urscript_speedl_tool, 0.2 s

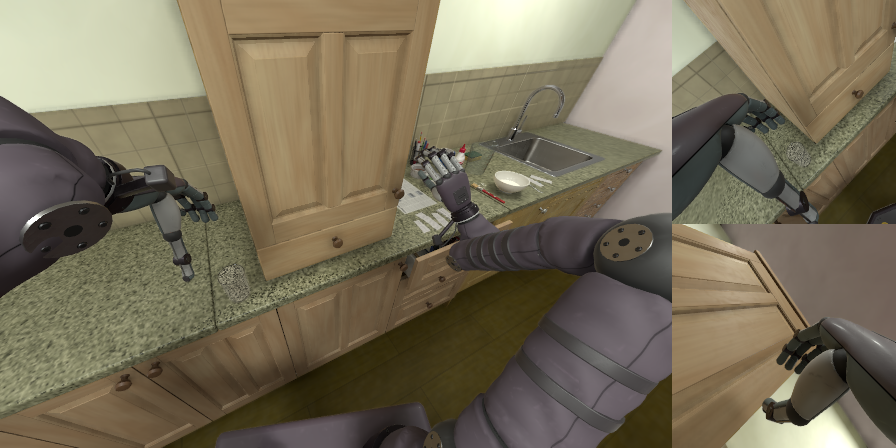R 229 305 593, -40 -16 90, -36 -88 -32, 50, tips 15 9 139, 21 74 140, 4 75 140, -12 75 136, -27 78 121. L -230 287 289, 13 99 5, 13 4 -99, 114, tips 15 24 137, 21 -109 141, 4 -109 141, -13 -110 136, -28 -111 118. Camera 1564, 0 65 76, 100 0 0

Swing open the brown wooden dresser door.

speedl(in_tool([0.023, -0.043, -0.008, 0.00, 0.00, 0.00]), a=5) # right
rq_move(143) # right
set_thumb([0.000, 0.000, 0.000]) # right
set_index([0.000, 0.000, 0.000]) # right
set_middle([0.000, 0.000, 0.000]) # right
set_ring([0.000, 0.000, 0.000]) # right
set_little([0.000, 0.000, 0.000]) # right
speedl(in_tool([-0.006, 0.002, 0.049, 0.00, 0.00, 0.00]), a=5) # left
rq_move(0) # left
set_thumb([0.000, 0.000, 0.000]) # left
set_index([0.000, 0.000, 0.000]) # left
set_middle([0.000, 0.000, 0.000]) # left
set_ring([0.000, 0.000, 0.000]) # left
set_little([0.000, 0.000, 0.000]) # left
